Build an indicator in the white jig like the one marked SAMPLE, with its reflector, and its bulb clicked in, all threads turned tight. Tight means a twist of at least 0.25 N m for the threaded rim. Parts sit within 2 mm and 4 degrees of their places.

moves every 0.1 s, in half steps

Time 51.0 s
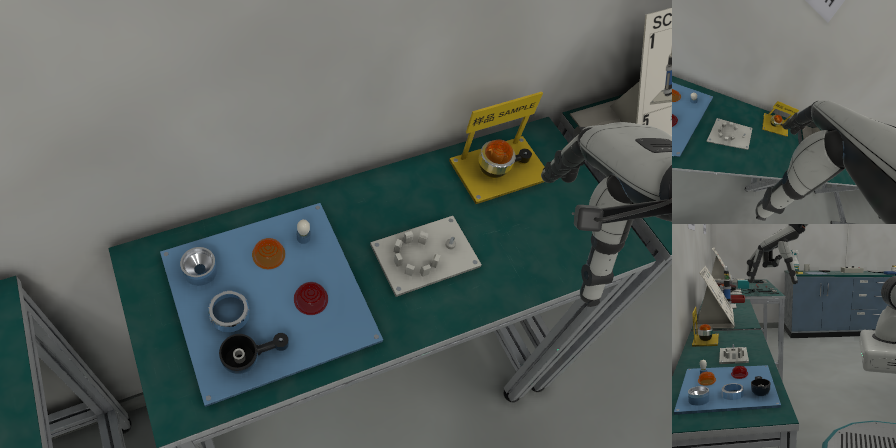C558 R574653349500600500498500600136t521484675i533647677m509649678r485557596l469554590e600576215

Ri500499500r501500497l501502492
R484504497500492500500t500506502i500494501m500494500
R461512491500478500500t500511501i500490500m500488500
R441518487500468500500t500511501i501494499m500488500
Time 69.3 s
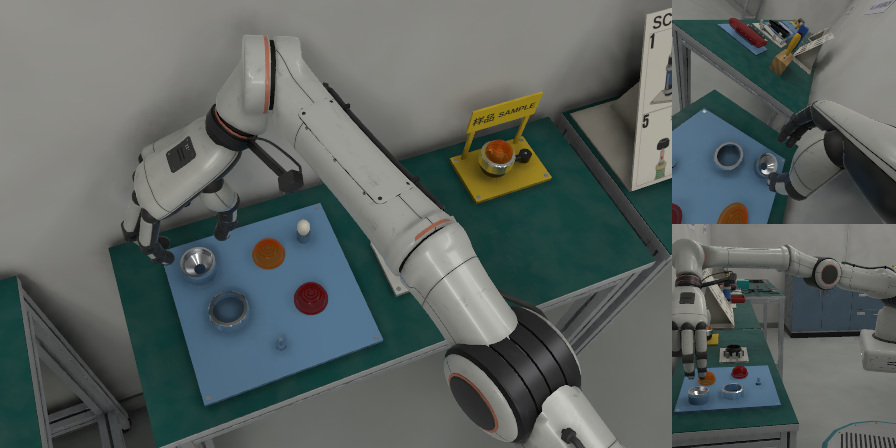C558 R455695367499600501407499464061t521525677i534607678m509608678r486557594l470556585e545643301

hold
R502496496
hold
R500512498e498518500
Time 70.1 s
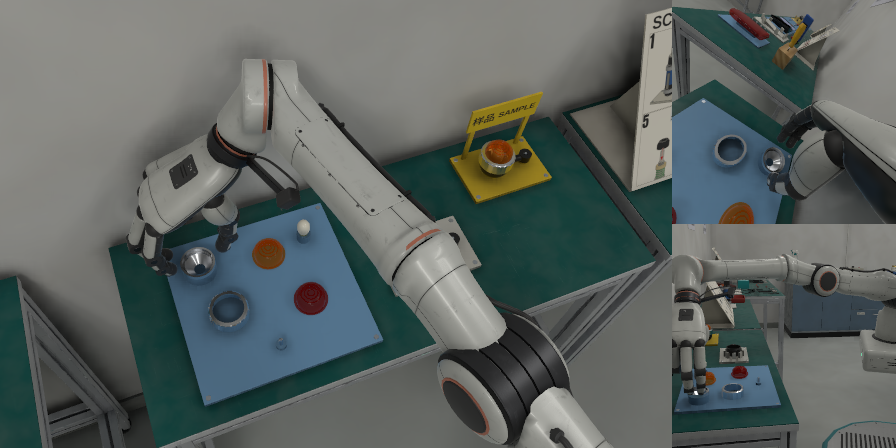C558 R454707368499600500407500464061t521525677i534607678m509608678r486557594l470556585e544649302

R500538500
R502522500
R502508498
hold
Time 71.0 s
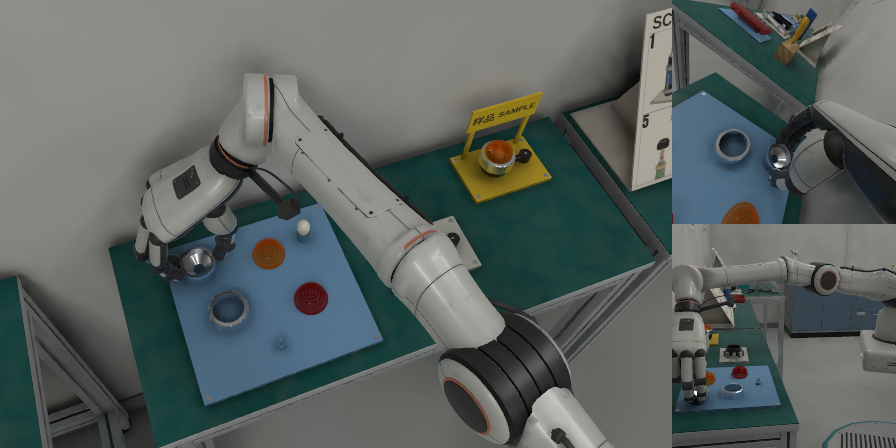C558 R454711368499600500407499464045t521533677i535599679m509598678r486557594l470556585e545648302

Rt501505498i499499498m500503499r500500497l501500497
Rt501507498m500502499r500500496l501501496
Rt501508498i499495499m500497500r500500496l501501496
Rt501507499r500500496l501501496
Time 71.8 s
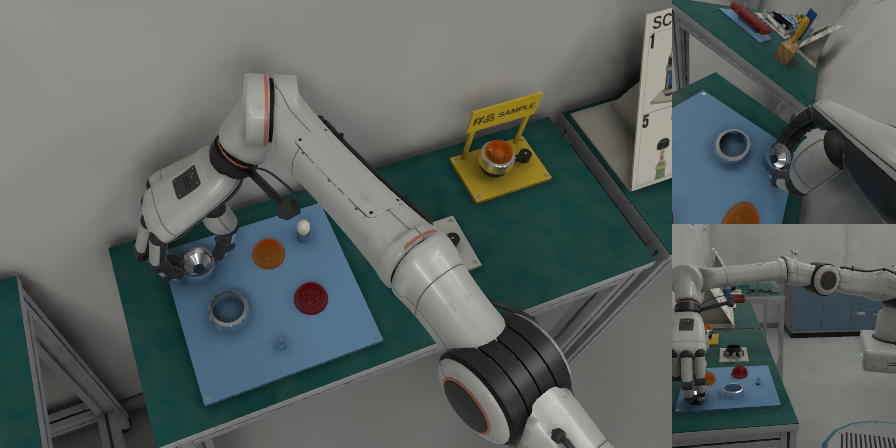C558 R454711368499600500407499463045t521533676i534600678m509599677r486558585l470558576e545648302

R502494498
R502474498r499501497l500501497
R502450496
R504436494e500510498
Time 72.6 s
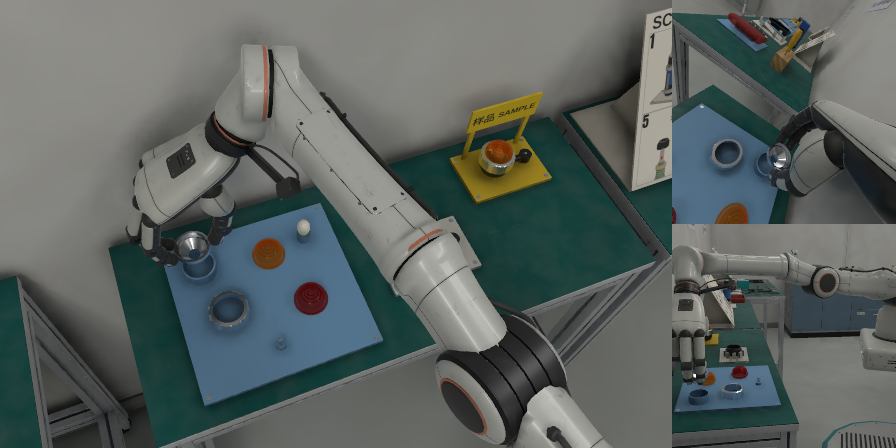C558 R454699368499600501407499464045t521533676i534600678m509599677r486560580l469559572e544650302

R504496496
hold
hold
hold
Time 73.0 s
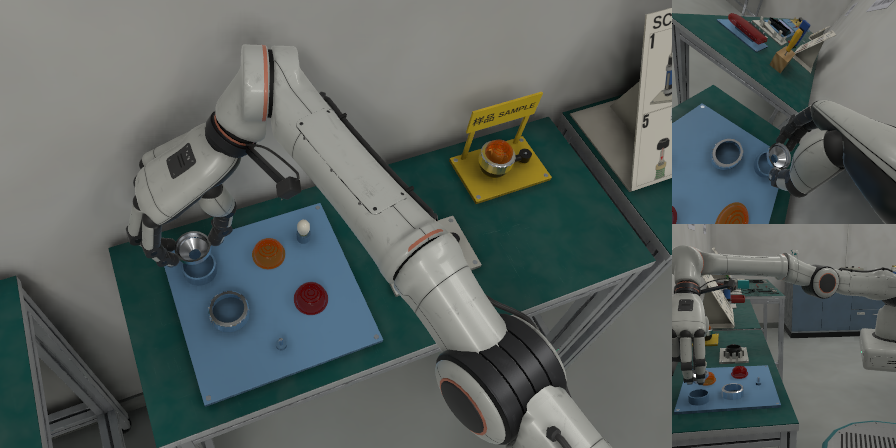C558 R454699368499600501407499464045t521533676i534600678m509599677r486560580l469559572e544650302

R510498499e509458493
R520498498e515422489
R526494498
R528494500
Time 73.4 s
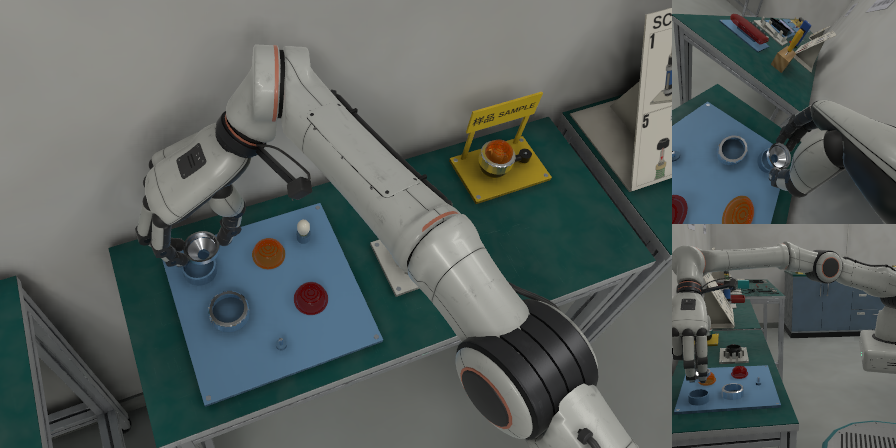C558 R458699368499600501407499464045t521533676i534600678m509599677r486560580l469559572e547638300

R534498501
R542498501
R544498501
R544498501
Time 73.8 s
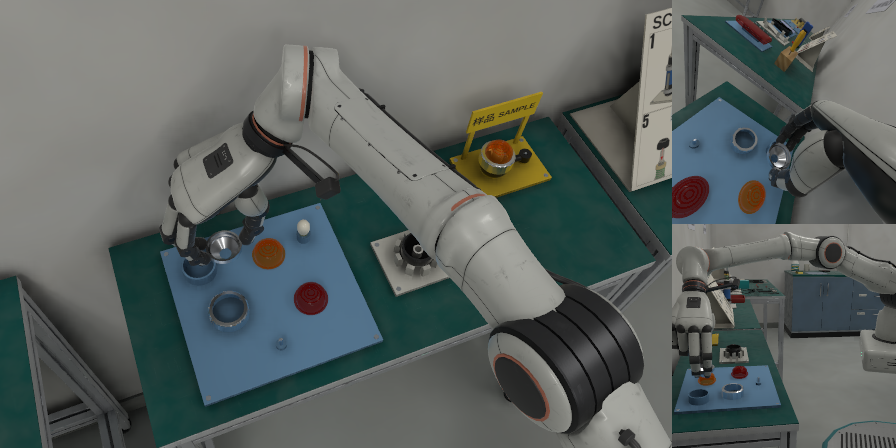C558 R466700369499600501407499464045t521533676i534600678m509599677r486560580l469559572e552628299

R542498501
R542498503
R544498503
R542498501
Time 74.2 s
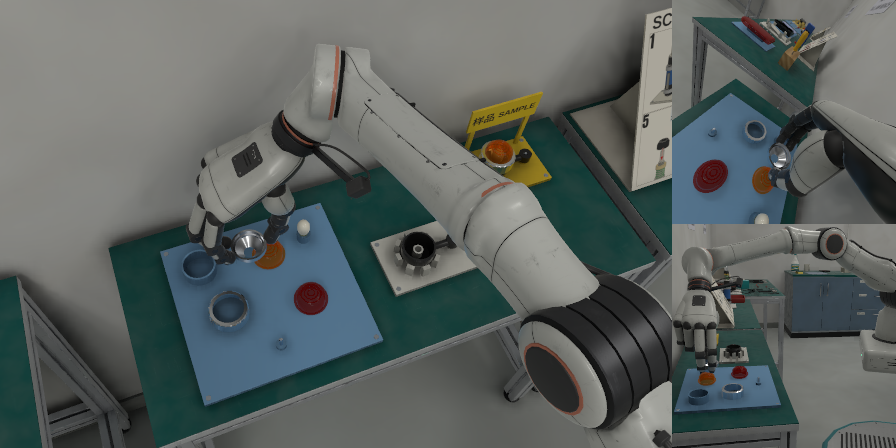C558 R475700370498600501407499464045t521533676i534600678m509599677r486560580l469559572e556621298

R542498501
R542498501
R542498503
R542498503
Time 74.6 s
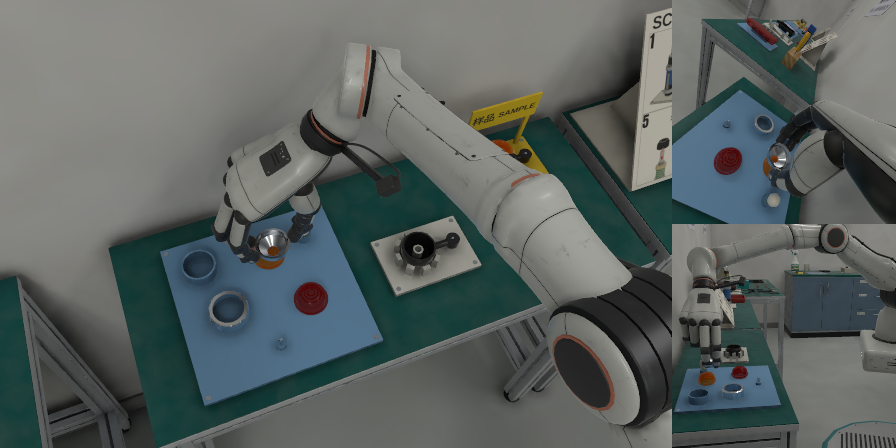C558 R483700371498600501407499464045t521533676i534600678m509599677r486560580l469559572e561616297

R544500503
R542498501
R542498501
R542498501
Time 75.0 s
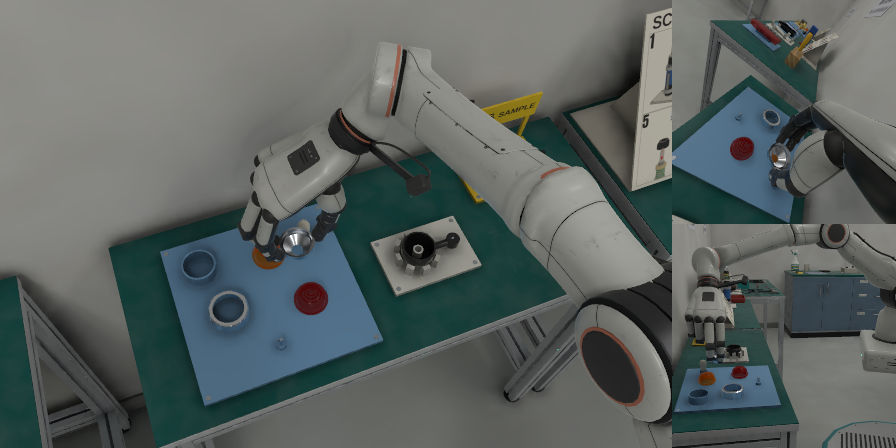C558 R493700371498600501407499464045t521533676i534600678m509599677r486560580l469559572e565612297

R542500503
R542498503
R542500501
R542498501
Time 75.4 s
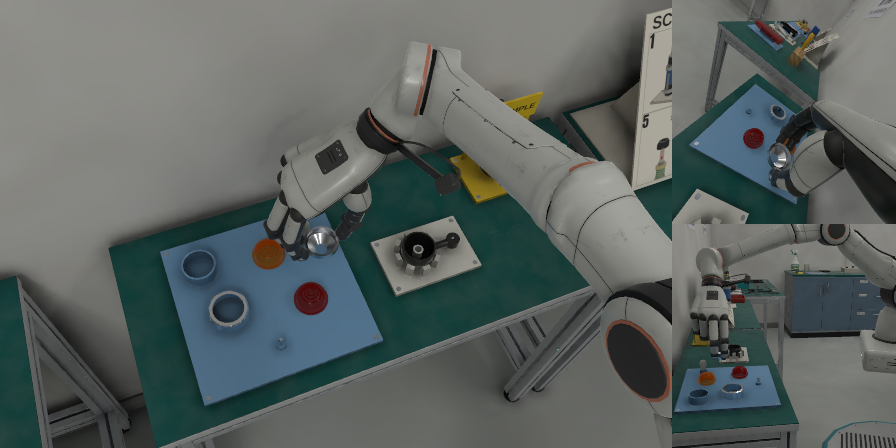C558 R500701372498600501407499464045t521533676i534600678m509599677r486560580l469559572e569610296

R542498501
R542498503
R544500503
R542498501
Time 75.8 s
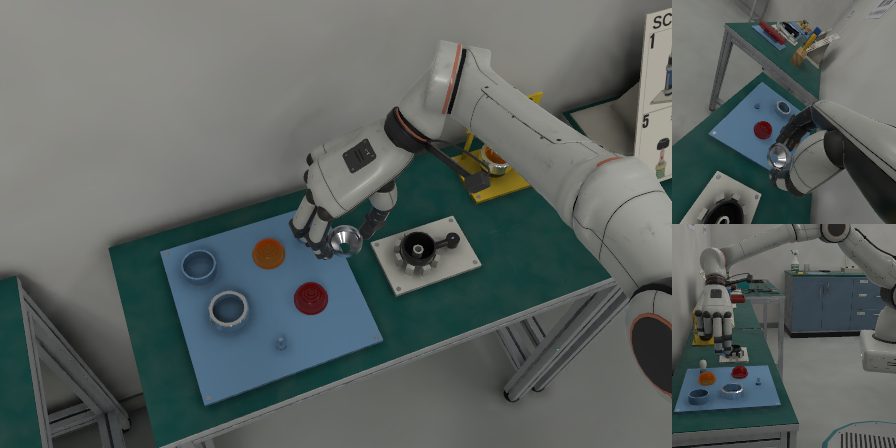C558 R511701373498600501407499464045t521533676i534600678m509599677r486560580l469559572e573607296

R542498501
R540498503
R542500503m500498499r499501499
R542498503
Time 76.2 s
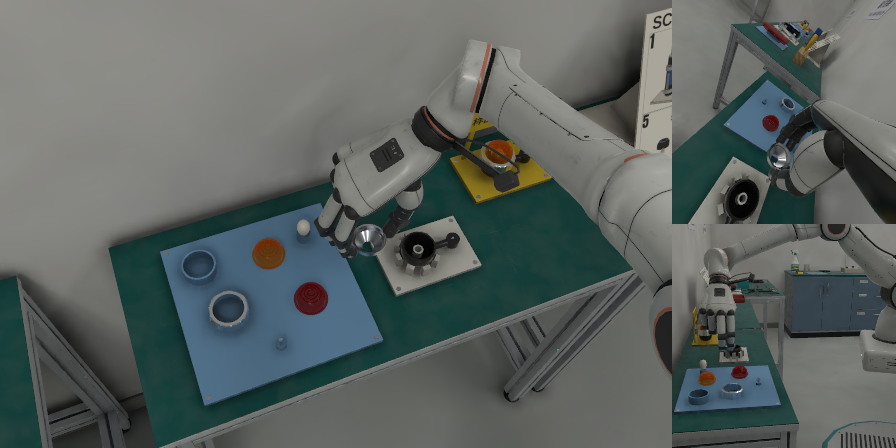C558 R519701374498600501407499464045t521533676i534600678m509598677r486561579l469559572e577606296

R542498501
R544500501
R544500501
R542498503
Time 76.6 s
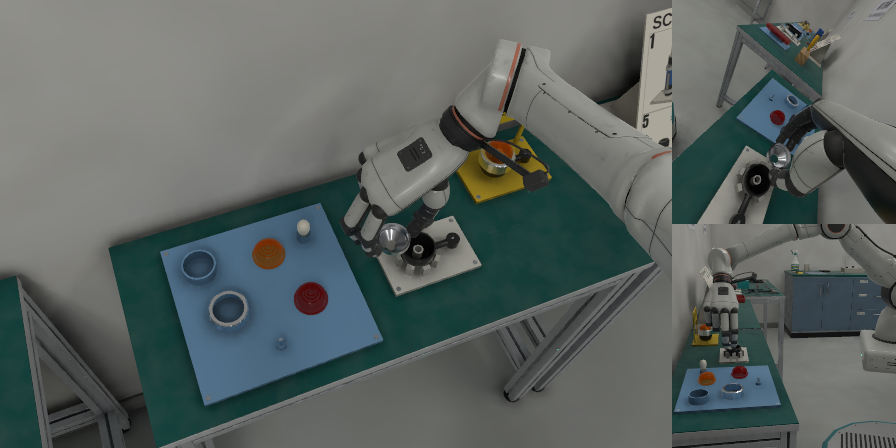C558 R528701375498600501407499464045t521533676i534600678m509598677r485561579l469559572e581604296

R542498503
R540500503
R542502501
R534510501
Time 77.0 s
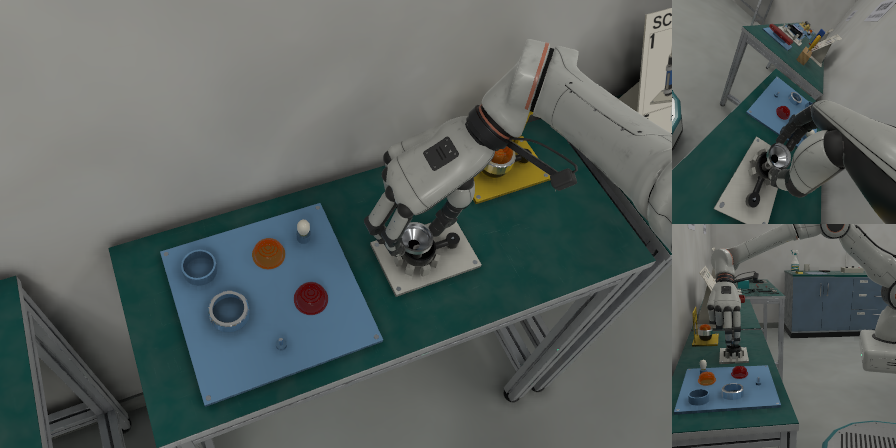C558 R537702375498600501407499464045t521533676i534600678m509598677r485561579l469559572e584604296

R518522501
R506532500
R500530498
R500520498
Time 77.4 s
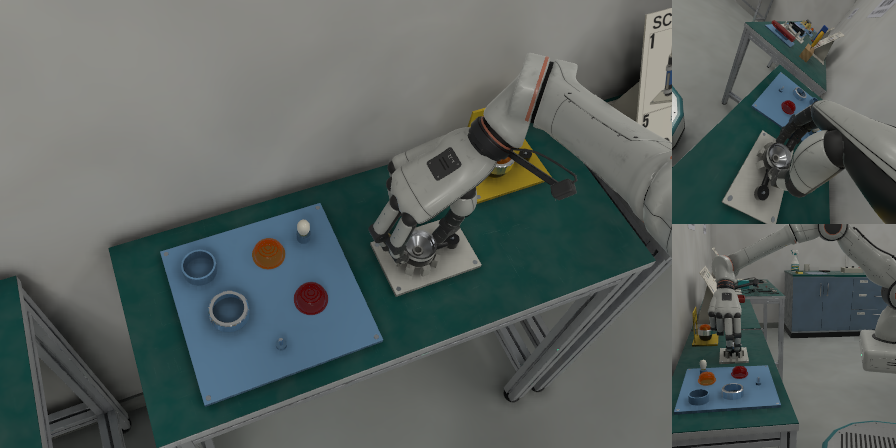C558 R538708376499600500407499464044t521533676i534600678m509598677r485561579l469559572e585606298

R500508498
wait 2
Rt501504500i500498500m500499500
R502502498t500501500i500499500m500499500
Rt500499500i500501500m500501500
Rt500498500i500502500m500502500
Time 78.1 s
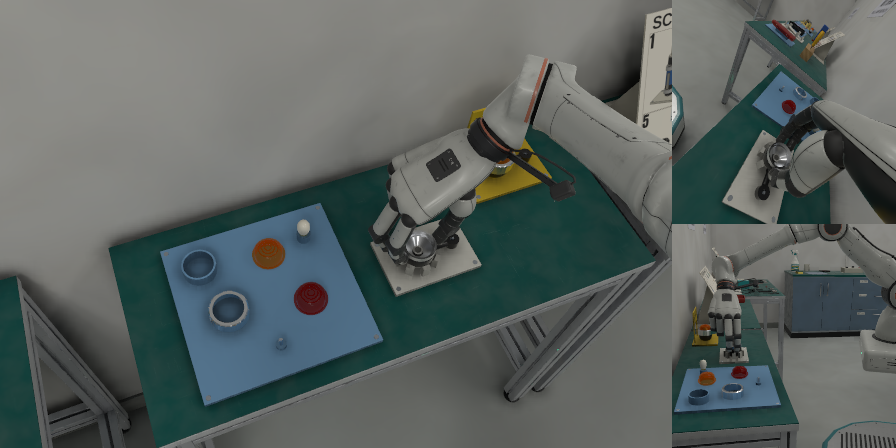C558 R538709376499600501407499463047t521532677i534601678m509599677r485561579l469559572e585606298

Rt500498500i500502500m500503500
Rt500497500i500503500m500503500
R500496498t500497500m500503500
hold
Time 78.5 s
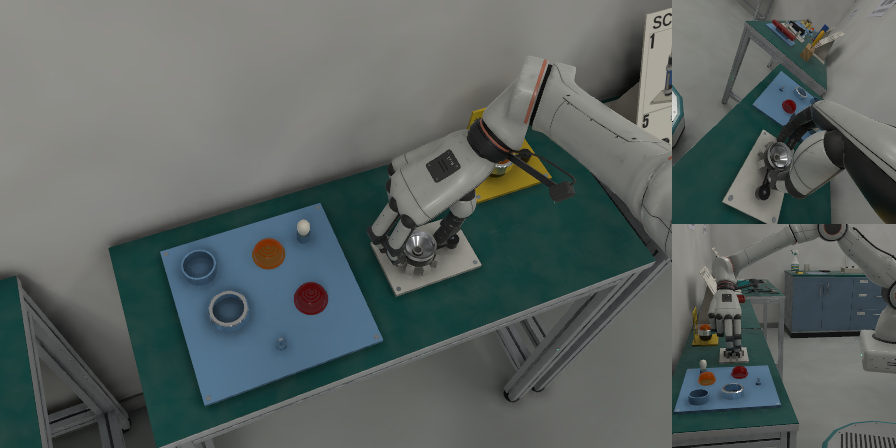C558 R538709376499600501407499464052t521529676i534604678m509602677r485561579l469559572e585606298

Rm500502500r500499502l500499502
Rt501499500i499501500m500502501r500497509l501497508
R502498498m500502501r501499507l500498505
Rr501499504l501497505
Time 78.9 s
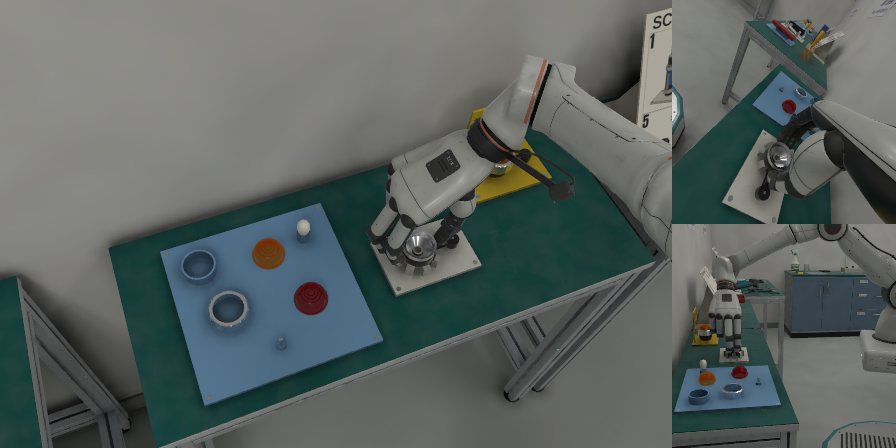C558 R538709376499600501407499463055t521528676i533605678m509605678r486559587l469557578e585606298

R502482498t500499500m500501500r500500503l502498504
R500454498r499501504
R484438501502504500500t500506500i500494500m500495500r500499506l501501505
R461440505500512500500t500512500i500489500m500489500l500501503
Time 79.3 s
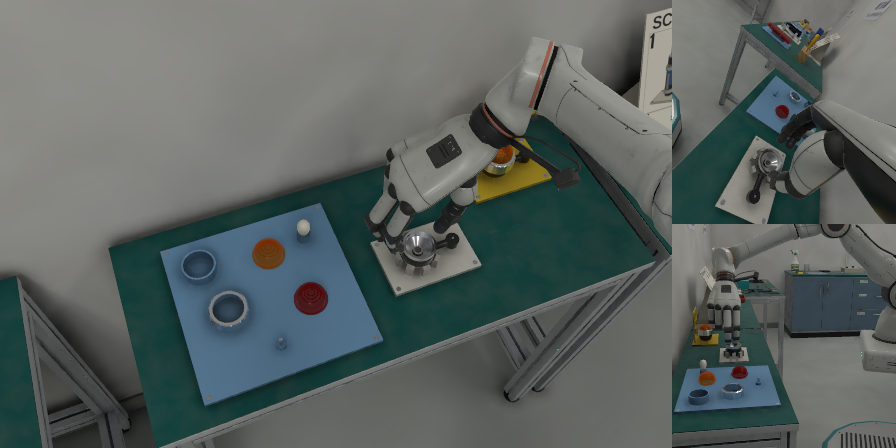C558 R536700376499600501406499466050t522531676i533602678m509602678r486558592l470555584e585603296

R441458507498520500500i500488500m500489500
R431478511500528500500t499500500i500499500m500499500
R427494510500534500500t500503499i500498499m500499499r500500499l500500499
R427498510500536500500t500503500i500497500m500496500r499500500l500500501
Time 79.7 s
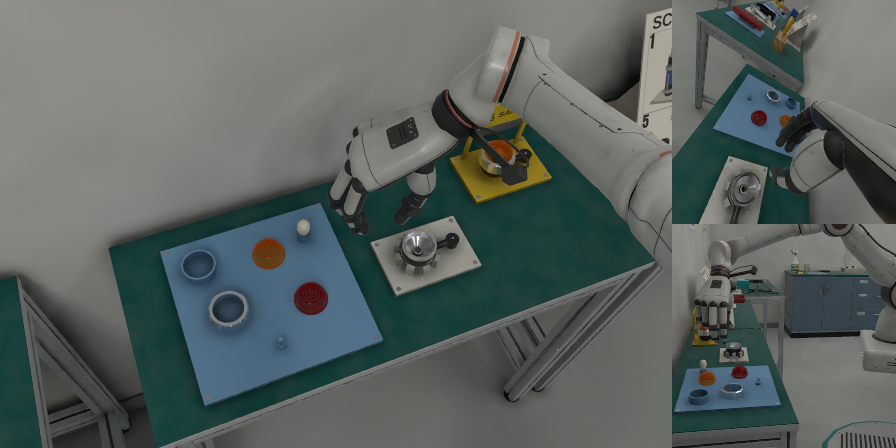C558 R520696379500600499401500487036t521538676i533595678m509596677r486557593l470555584e580602293

R429500510502534502500t500503500m500496500l500500501
R427498510504536502500t500503501m500497501r500500501
R429498510504536500500t500502500m500499500r501500500l501500499
R427498510504534502500t500501500l501500500
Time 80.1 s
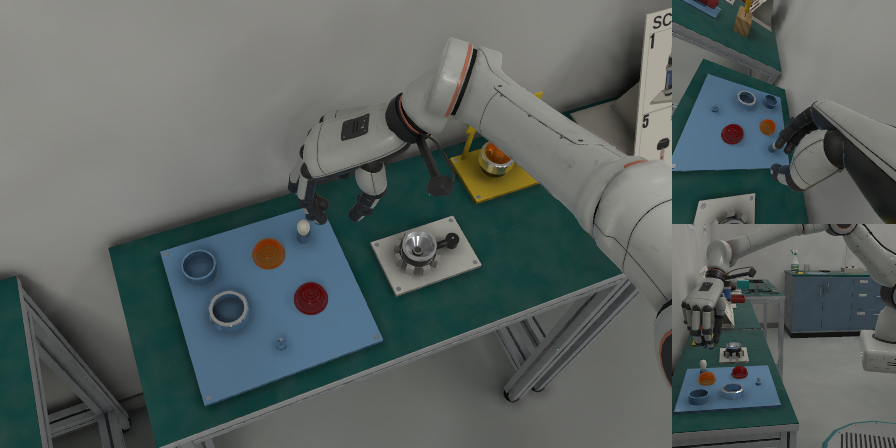C558 R504696382501600499401501514028t522542677i533591678m509592678r486557594l470555585e574601291

R433506509502532502500
R449516506502528502500r499500500
R470516504504520502500
R490508501
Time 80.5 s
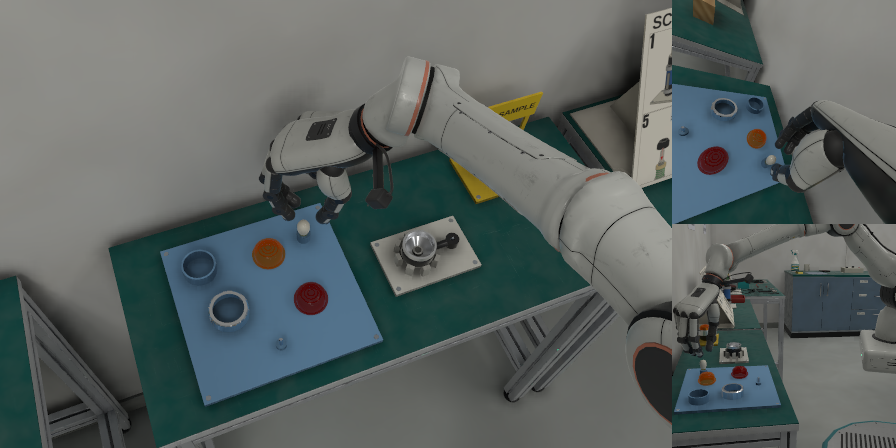C558 R495699383500600499405501531029t521542677i533591678m509591678r486557594l470555585e569602289

hold
hold
R502498498
R500510500
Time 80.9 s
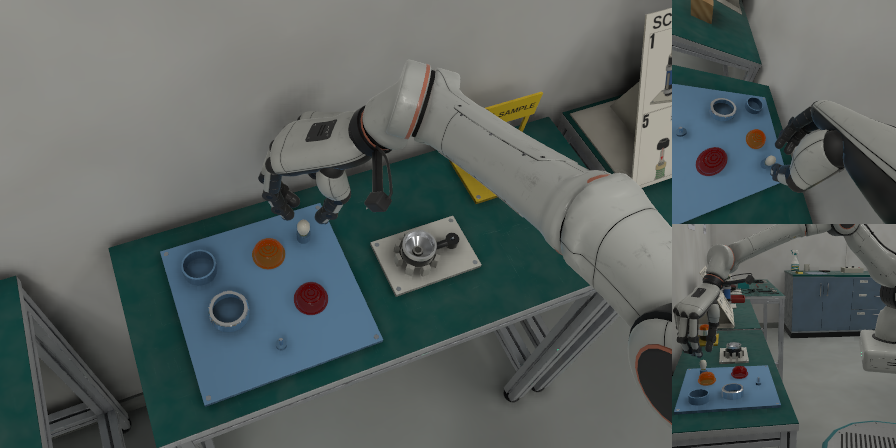C558 R494699383500600500405500531029t521541677i533591678m509591678r486557594l470555585e569602289

R500530500
R500542500
R500538498
R502522498
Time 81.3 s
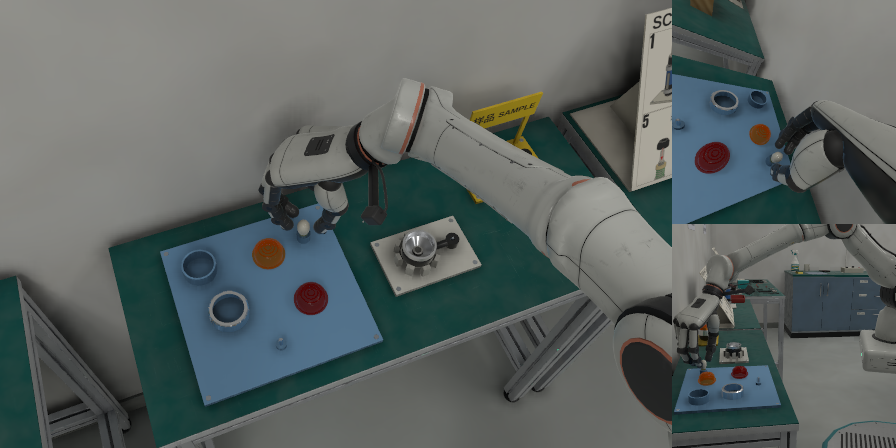C558 R494707384500600500405500531029t521541677i533591678m509591678r486557594l470555585e568604291

R502508498
hold
hold
Rt500505500i500495500m500496500
hold
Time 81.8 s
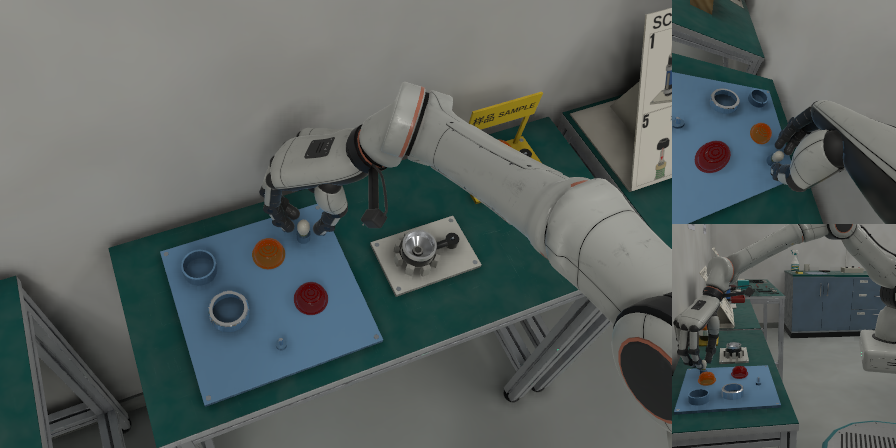C558 R494708384500600500405500531024t522544677i533589678m509589678r486557594l470555585e568604291

Ri500495500m500496500
Rt500504500i500495500m500496500
Rt500504500i500495500m500496500
Rt500504500i500494500m500496500
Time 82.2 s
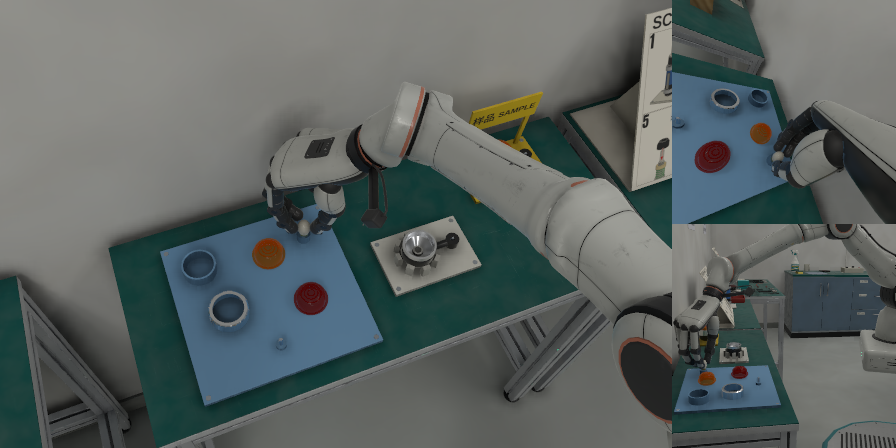C558 R494708384500600500405500531014t522548677i534584679m509584678r486557594l470555585e568604291

Rt500499500i500499499m500496500
Ri500500499m500496500
Rt500504499i499496499m500500499l500500499
Rt501509498i499494499m500500499r500500497l500500497
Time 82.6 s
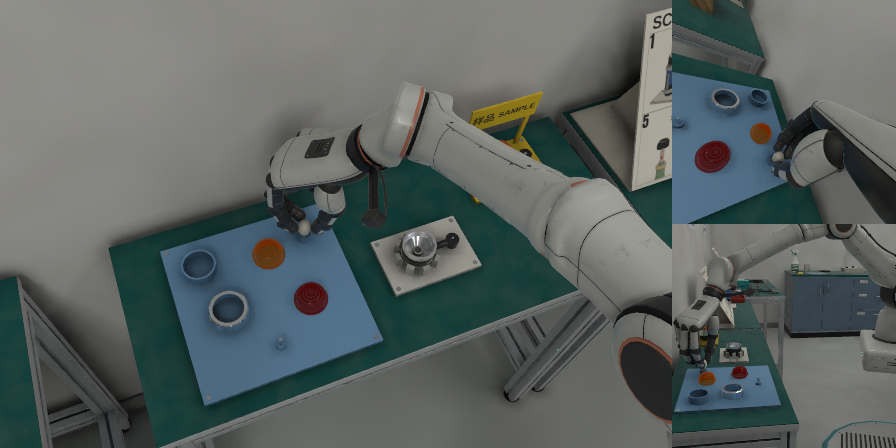C558 R494708384500600500405500531012t521548677i534583678m509581677r486557593l470555584e568604291

Rr500500496l501500496
Rr500500496l501501496
Rr500500496l501501496
Rr500501496l501501496
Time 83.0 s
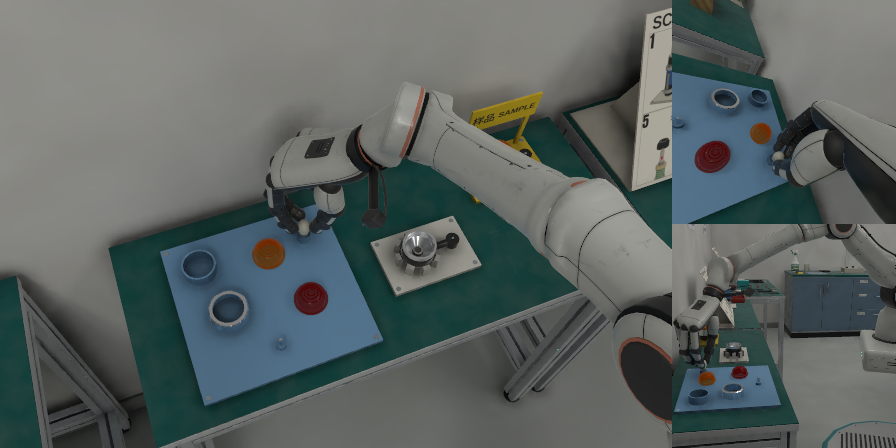C558 R494708384500600500405500531011t521549676i534583679m509581677r486557588l470556579e568604291

Rr500501496
R502486498r500501496l500501497
R502464498
R508440497500494500500i499494498r500501497l500501498
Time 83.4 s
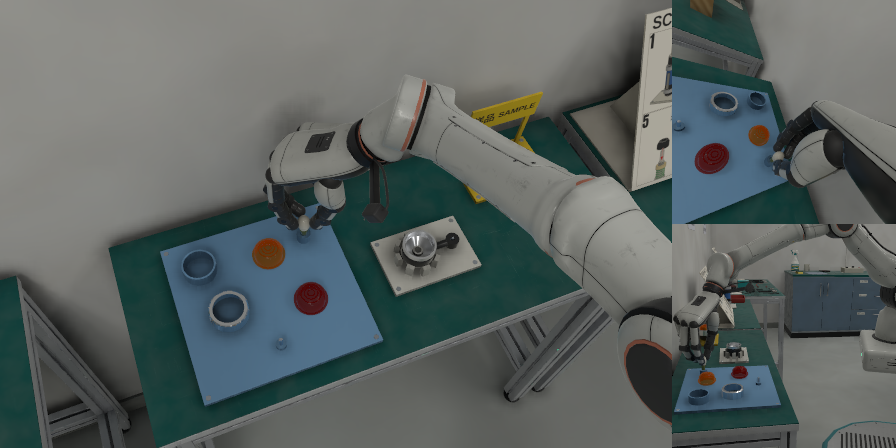C558 R494703384500600500405500530011t521549676i534583679m509581677r486558583l469558576e569603290

R522426496500484500500
R545438491500474500500r499502498l500501499
R569464487498466500500
R585486485498462500500
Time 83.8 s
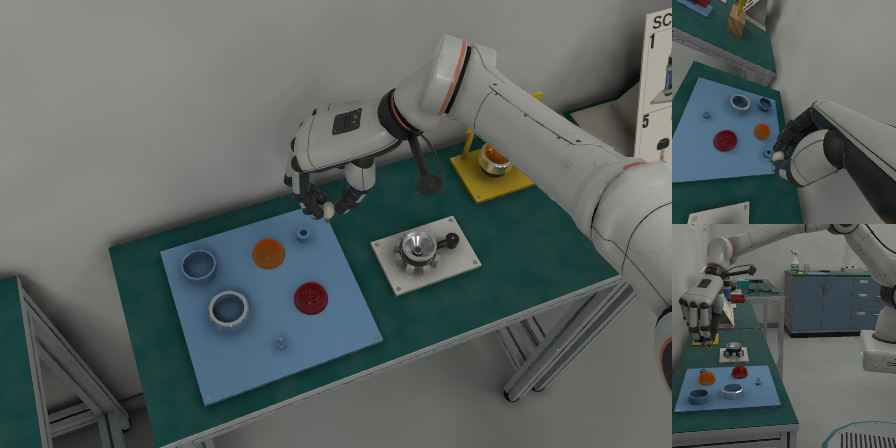C558 R505693382500600502401499510011t521549676i534582678m509581677r485560581l469559574e574600289

R591496485498462500500
R596498483498462498500
R594500483496462498500
R590500483496462498500
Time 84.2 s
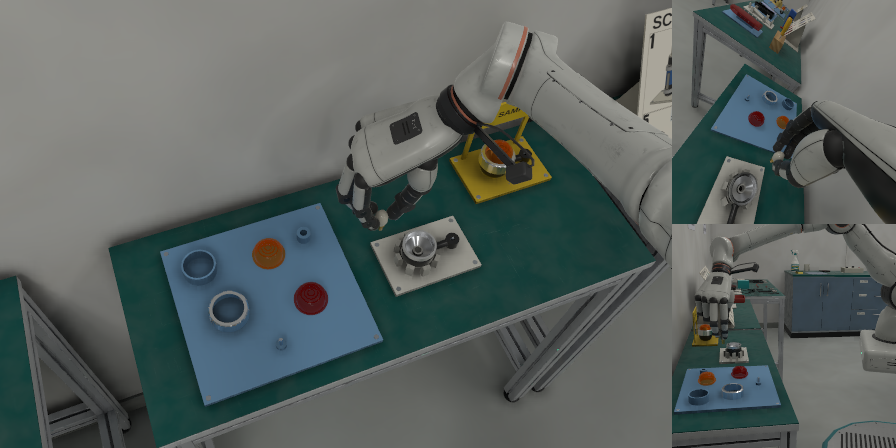C558 R525693378499600502402500482011t520549676i534582678m509581677r485560581l469559574e581600291

R587504485496462498500
R573510486496470498500
R549522490496482498500
R527522492496490498500
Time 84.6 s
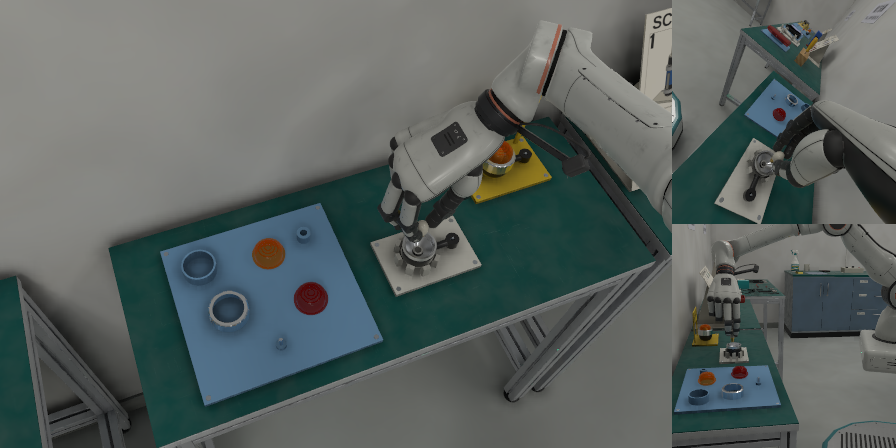C558 R538696376499600502407500464011t520549676i534582678m509581677r485560581l469559574e585602294

R510512497
Rt503506498
R502498498
hold
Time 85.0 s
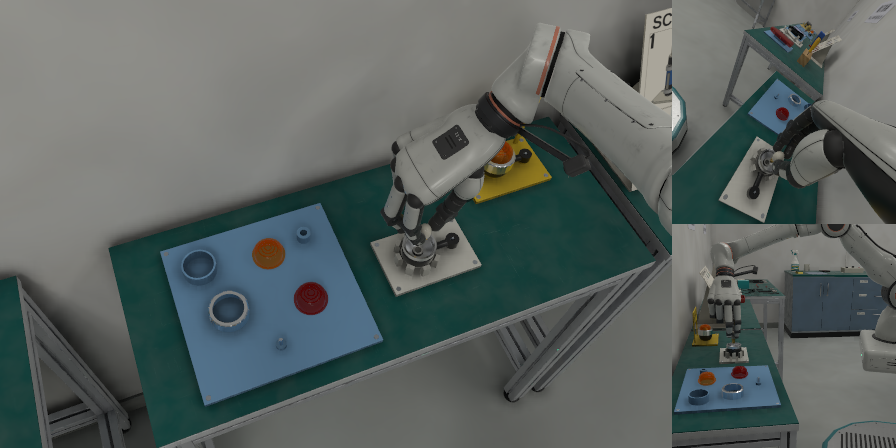C558 R539697376500600500407500463011t521550676i534582679m509581677r485560581l469559574e585603295

R500502496
R498512496
R498520496
R500522496
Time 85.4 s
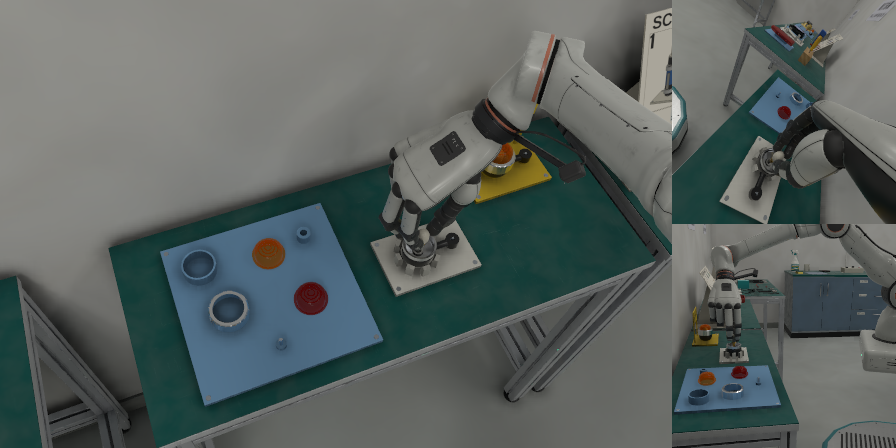C558 R539700376500600500407500463011t521550676i534582679m509581677r485560581l469559574e585604296

R500518496
R502516498
R502510498
hold
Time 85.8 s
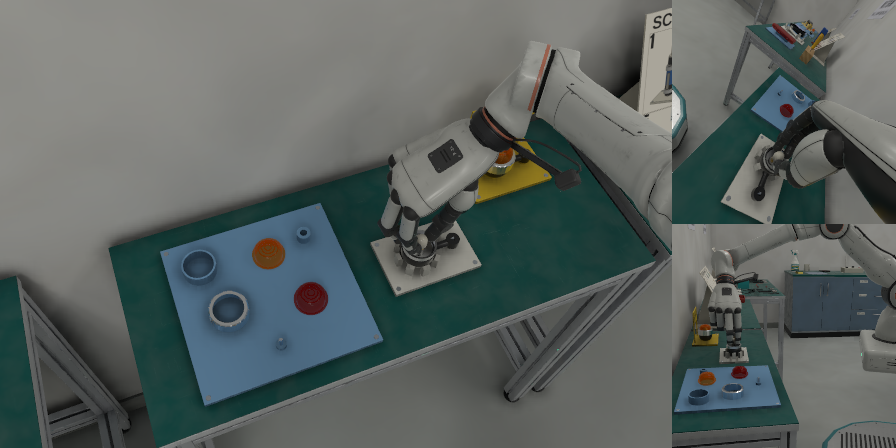C558 R538703375500600500407500463011t521550676i534582679m509581677r485560581l469559574e585604297

hold
hold
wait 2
R500498500
hold
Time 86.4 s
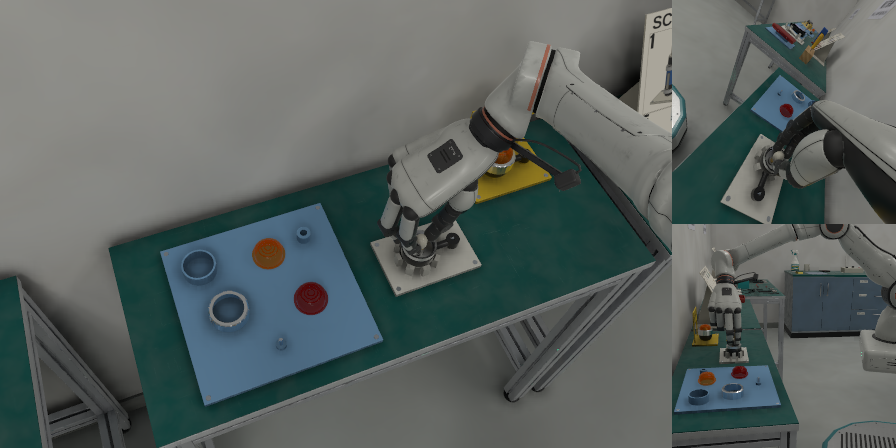C558 R538703376500600500407500463011t521550676i534582679m509581677r485560581l469559574e585604297

hold
hold
Rt502503500i499497499
Rt499500500i500499500
Rt500499500i500501500m500501500
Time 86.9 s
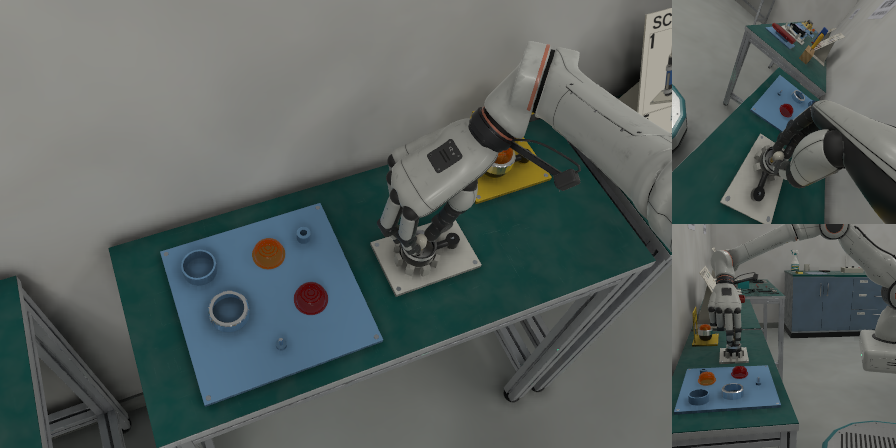C558 R538703376500600500407500463012t521548677i534583679m509581677r485560581l469559574e585605297

Rt500499500i500502500m500502500
Rt501498500i500502500m500503500
Rt500497500i500503500m500503500
Rt500498500i500503500m500503501r500499502l500499502
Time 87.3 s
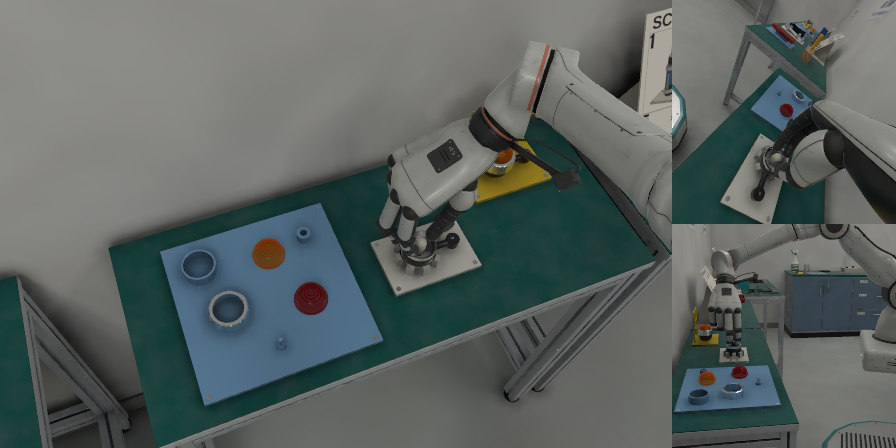C558 R538703376500600500407500463018t521546676i534586679m509584677r485560581l469559574e585605297

Rm500503501l501497504
Rr501496505l500499504
Ri499500499r500499508l500500502
Rm500501500l501500502
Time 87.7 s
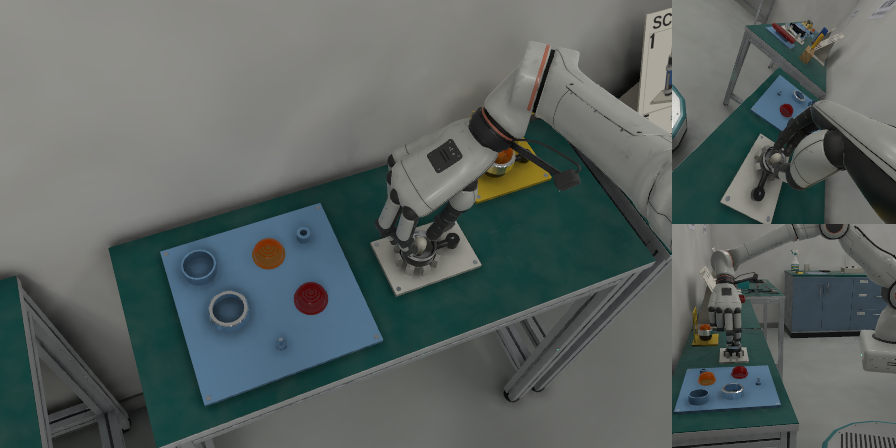C558 R538703376500600500407500463020t521545676i534587678m509587678r486557589l469557578e585605297

Rr500501505l500500504
Rr500500503l500500502
Rl500500502
Rr500500501l501500502
R504492498t500505500i500496500m500496500r500500501l501498503
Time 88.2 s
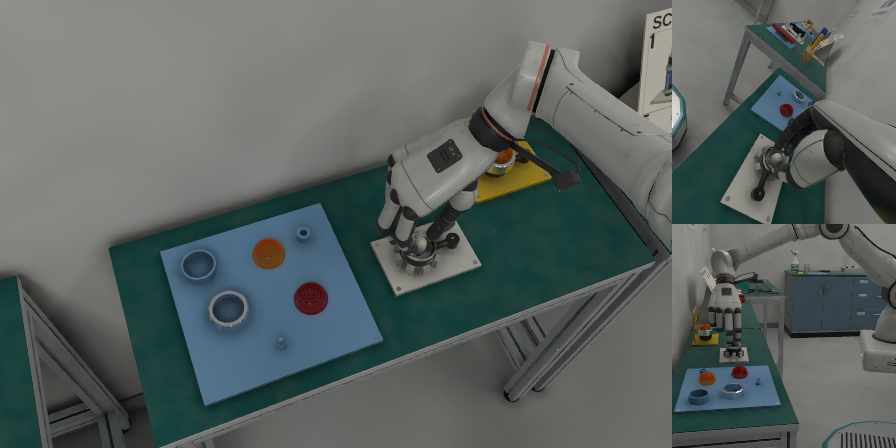C558 R538703376500600500407500463021t521545677i533587678m509587678r486557593l469557582e585605297

R510482499
R510480499t500505500i500496500m500495500
R506490498t500504500i500496500m500495500
Rt500504500i500496500m500495500
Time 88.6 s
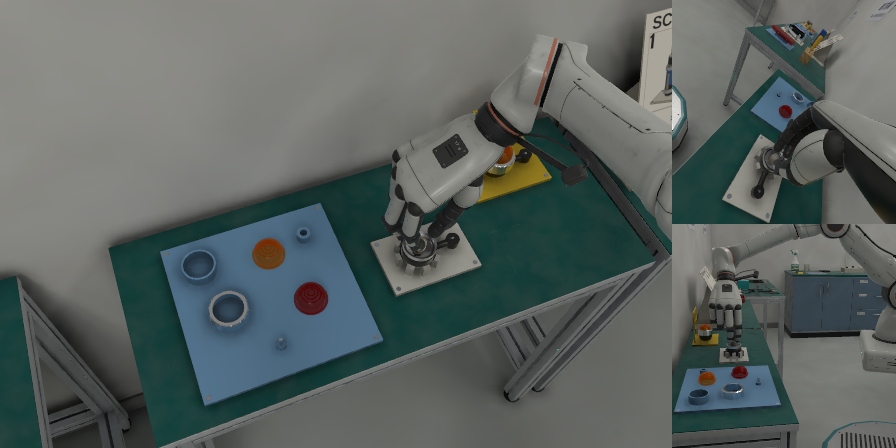C558 R540701376500600501407500463009t521551677i533582678m509582678r486557594l469555584e585604296

Rt500504500i500495500m500495500
R502500498t500504500i500495500m500495500
R502508498t500504500i500495500m500495500
R502514498t500504500i500495500
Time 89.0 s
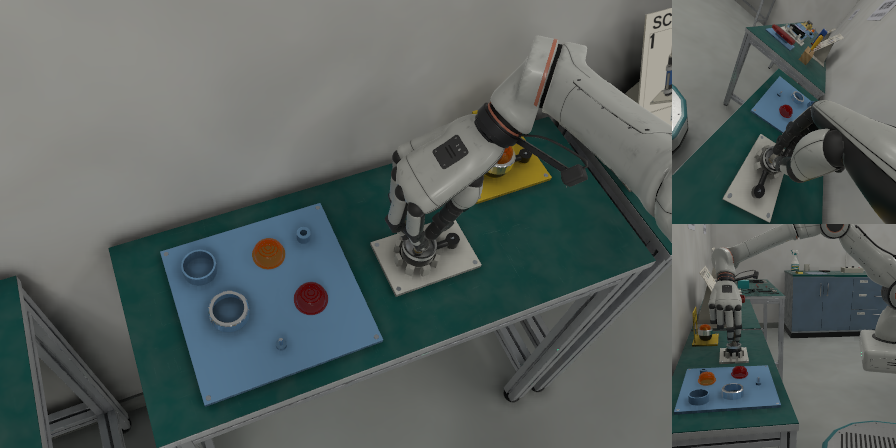C558 R540702376500600500407500463000t521556677i534576678m509575678r486557594l469555584e585604296

R502514498t500503499i500498499m500499499
R502518498t501505498i499498499m500499499r500500498l501501498
R502524498r500500497
R504524498r500500497l501501498
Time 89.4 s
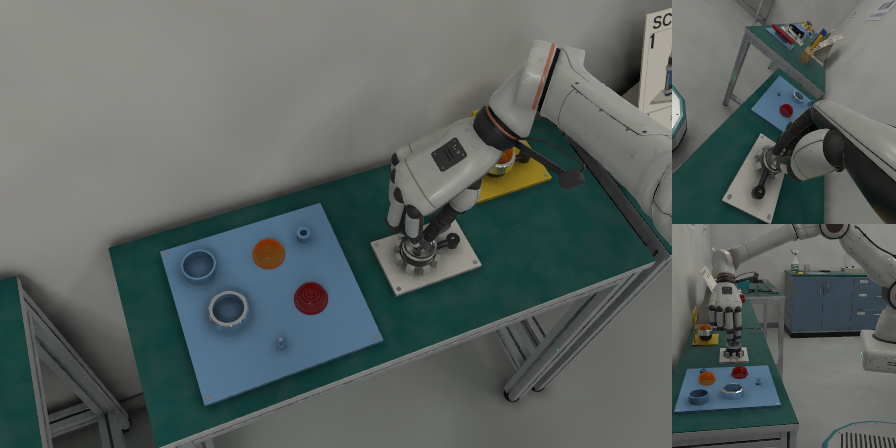C558 R539703376499600500407499463000t521557676i534575678m508572676r486557592l470556583e585604297

R504524498r500501498l500500498
Rr500501498
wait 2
R504512498t501503499i499500500m500502501
R504502498t500495500i500507500m501509501r500499502l501500502
